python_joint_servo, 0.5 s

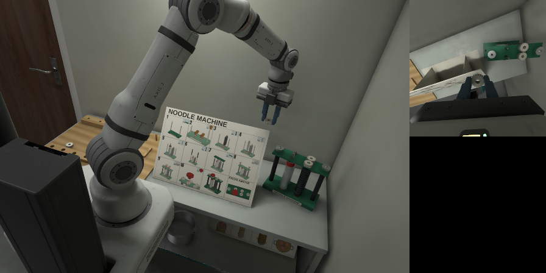R joints 36 28 94 0 59 -22, 510 -325 317, 0 1 -100, -24 -97 -1, 28. Torso joints 597. Base. Camera -367 -355 814, 78 24 -57, 33 -94 6
arm.servo_j([0.628, 0.490, 1.633, 0.004, 1.026, -0.382])
arm.gripper.move(0.028)
torso.move(0.597)
base.move(0.000, 0.000, 0.000)

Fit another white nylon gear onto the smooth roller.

arm.servo_j([0.744, 0.777, 1.302, -0.002, 1.062, -0.495])
arm.gripper.move(0.001)
